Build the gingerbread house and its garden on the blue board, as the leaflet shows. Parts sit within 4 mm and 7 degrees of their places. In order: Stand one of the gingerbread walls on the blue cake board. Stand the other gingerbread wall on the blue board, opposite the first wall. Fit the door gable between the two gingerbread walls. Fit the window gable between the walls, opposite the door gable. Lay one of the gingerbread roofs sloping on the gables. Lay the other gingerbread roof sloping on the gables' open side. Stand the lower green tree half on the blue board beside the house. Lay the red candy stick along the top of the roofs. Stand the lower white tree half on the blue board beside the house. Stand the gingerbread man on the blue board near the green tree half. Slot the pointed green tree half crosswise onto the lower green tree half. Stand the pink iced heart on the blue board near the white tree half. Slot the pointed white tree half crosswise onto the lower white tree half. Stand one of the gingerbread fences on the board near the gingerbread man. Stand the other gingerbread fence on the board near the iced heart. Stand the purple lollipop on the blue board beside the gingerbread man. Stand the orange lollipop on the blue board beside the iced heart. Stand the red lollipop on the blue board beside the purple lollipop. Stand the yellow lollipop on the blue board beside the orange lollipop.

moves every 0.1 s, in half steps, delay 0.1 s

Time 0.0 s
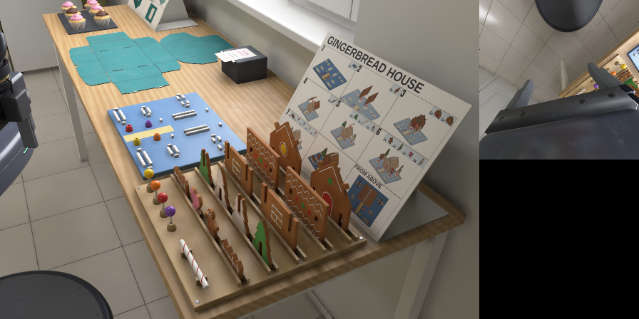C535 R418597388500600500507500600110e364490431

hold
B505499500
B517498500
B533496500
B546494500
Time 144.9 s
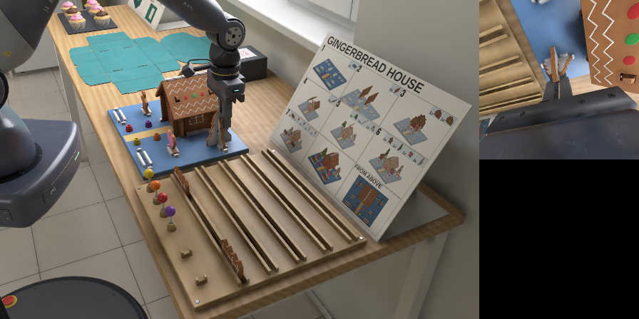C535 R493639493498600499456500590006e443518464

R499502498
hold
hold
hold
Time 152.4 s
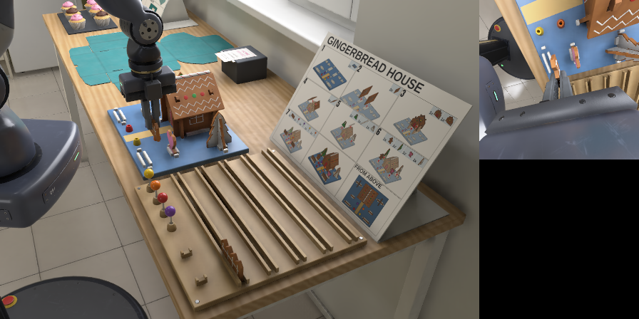C535 R451630477500600499589501545007e417497452

R443506587
R443508587
R441510588
R443512587
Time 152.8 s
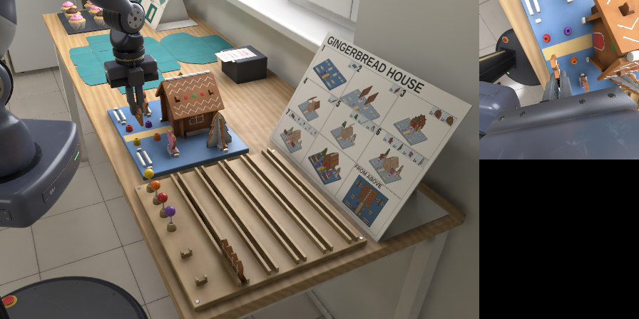C535 R438631496500600499589501545007e412499462

R443516587
R443518587
R449518579
R457518566
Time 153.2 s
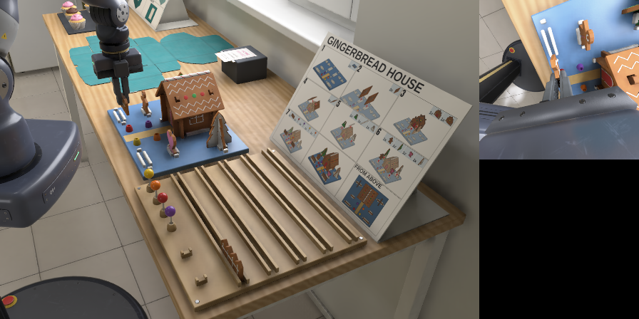C535 R426635515500600499589501545007e407503474

R470518547
R481516527
R492508509
R500502503
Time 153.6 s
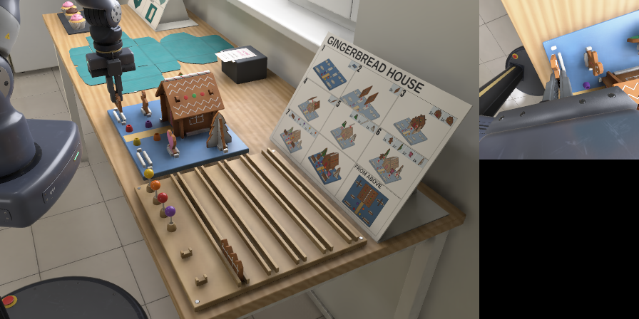C535 R420639524500600499589501545007e405507482

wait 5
R500498497
hold
hold
hold
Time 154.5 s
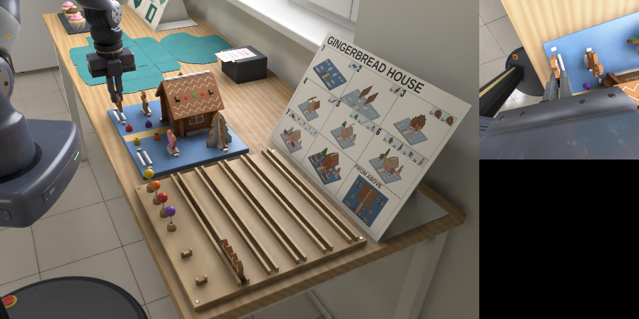C535 R420639524499600499589501545007e405507482

R500510497
R500520497502500499500
R500522497
R499518498
R499516498
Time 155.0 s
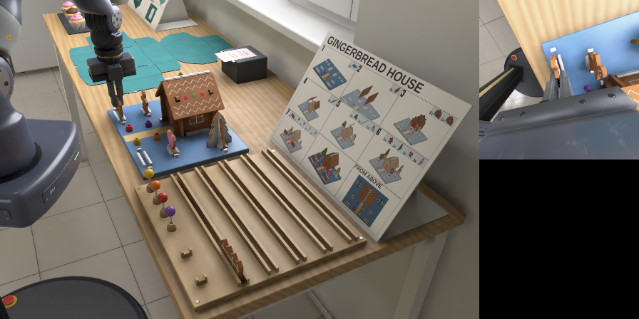C535 R420642523500600500589500545007e405509484

R499514498
R502512499
R502510499
R499508498
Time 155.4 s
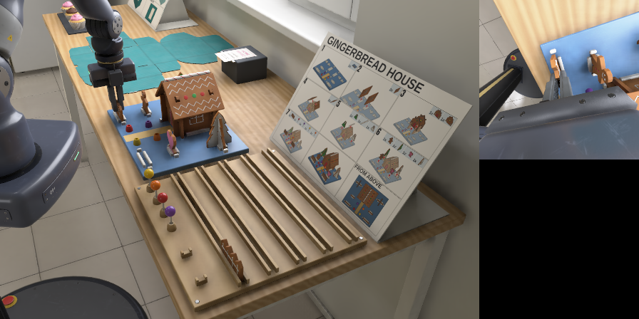C535 R420645524500600500589500545007e406511487

R499506498500500500507
R499504498
hold
hold
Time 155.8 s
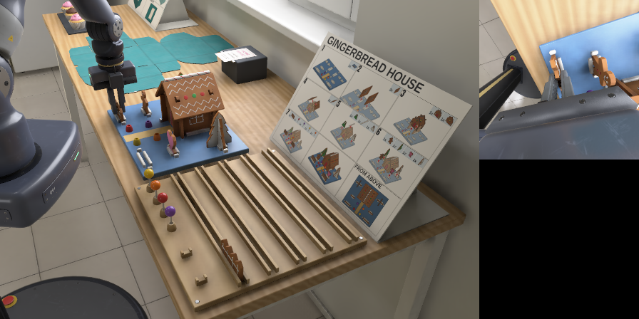C535 R420647524500600500589500545014e407512488

hold
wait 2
R502484499
R502470499
R500462497
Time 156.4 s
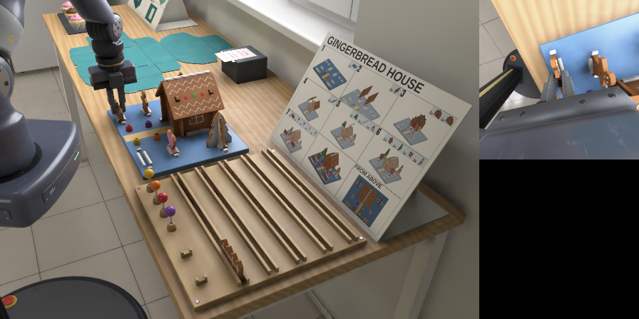C535 R420646524500600500589500545014e406511487

R499458496
R507460486
R516466473500500500508
R528472449
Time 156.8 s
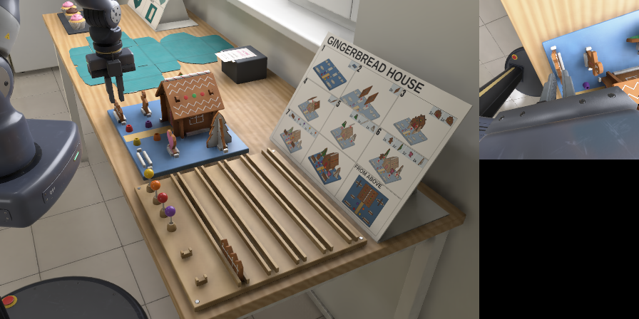C535 R421637523500600500589500545014e405506481

R539476429
R548482416
R555486407
R555490405
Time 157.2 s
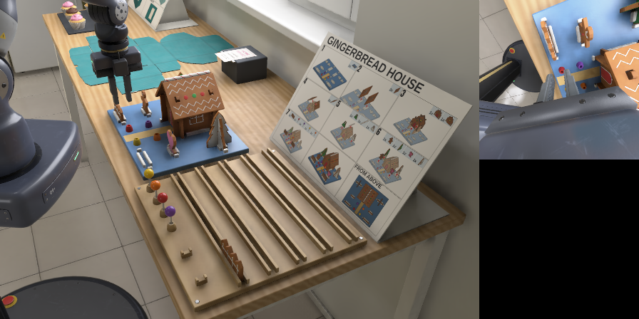C535 R429632509500600500589500545022e407501470

R555492405
R555494407
R555494405
R554498403
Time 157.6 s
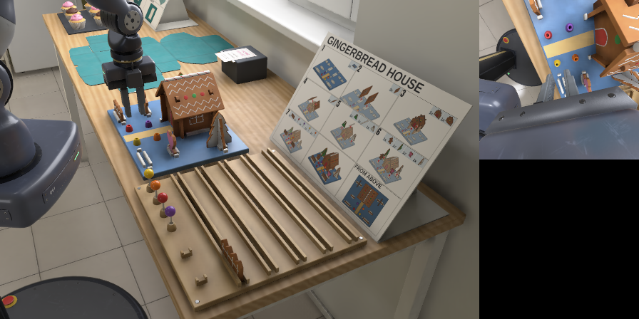C535 R441630489500600501589500545022e412498459

R555500405
R555500405
R555500405
R556502406
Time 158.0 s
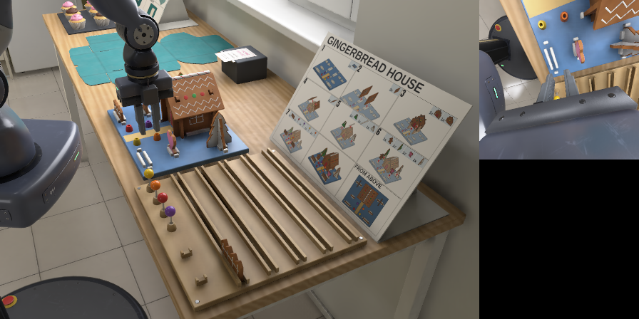C535 R453630468499600501589500545022e417497448

R556504406
R553504406
R555504405
R556506406
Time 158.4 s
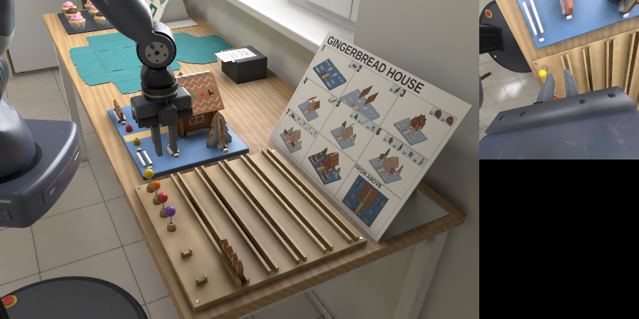C535 R465631448500600501589500545022e424498439

R555506407
R555506405
R555508405
R555510405
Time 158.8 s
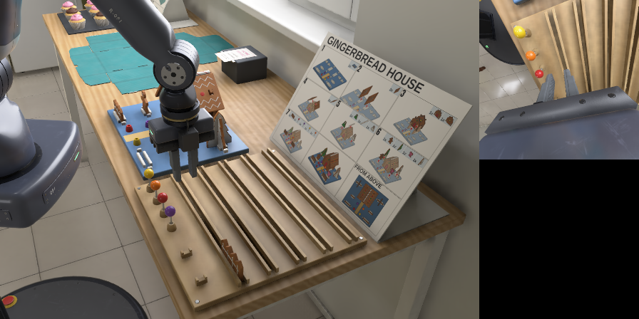C535 R477632428500600501589500545022e431502429

R556510406
R555510407
R553510409
R548510416
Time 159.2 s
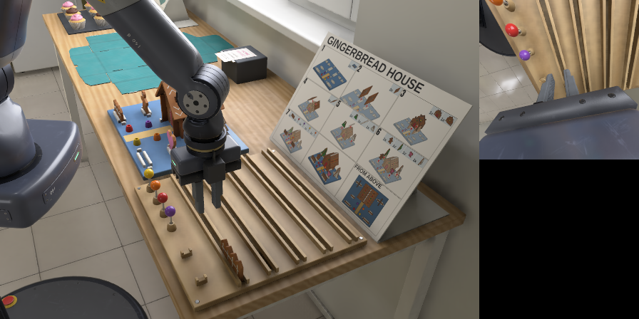C535 R489635408500600501589500545022e439508418

R539512429
R526510451
R516508470
R507504486
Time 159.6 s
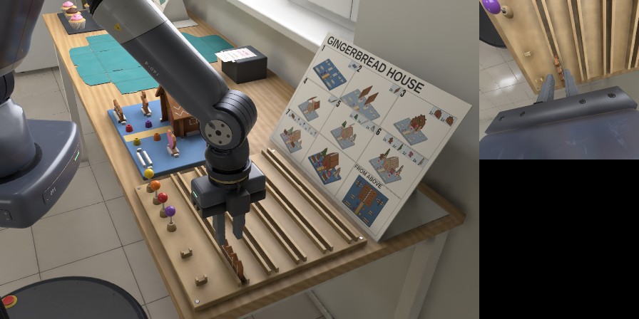C535 R498637392500600501589500545022e445515410

hold
hold
hold
hold
hold
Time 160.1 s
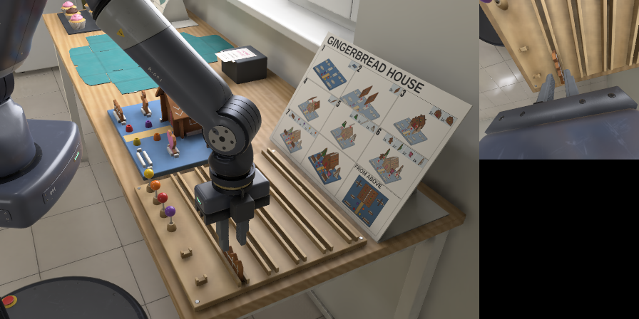C535 R499638391500600501589500545022e446516409

R497498503
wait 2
R498500501
hold
R498502501
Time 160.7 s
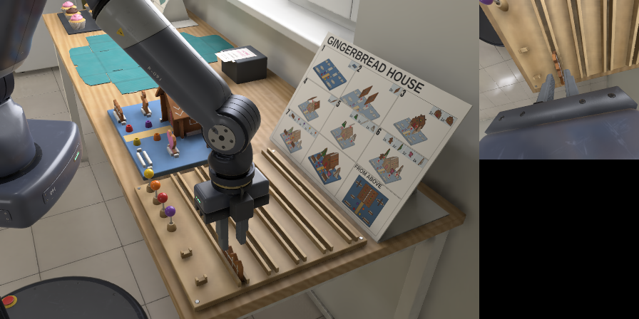C535 R499638391500600501589500545022e445516409

R499512498498500501500
R499524498
R498532501
R498536501500500500492
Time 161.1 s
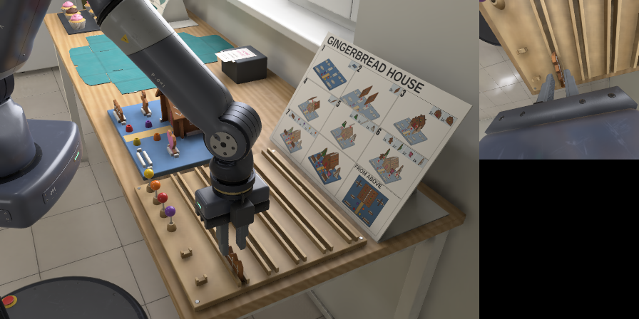C535 R499642391499600500589501545022e447517409

R498530501
R499520498
R499508498
hold
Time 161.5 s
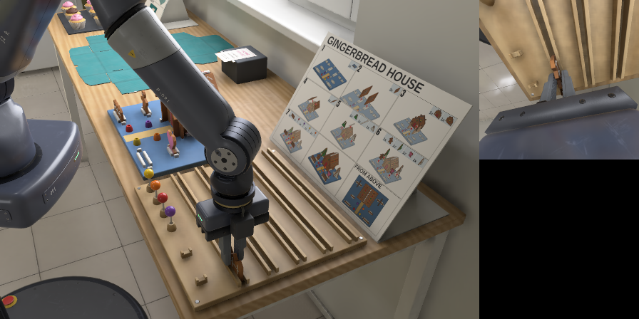C535 R499648391499600500589501545014e450521408

hold
R498498501502500499493
hold
hold
hold
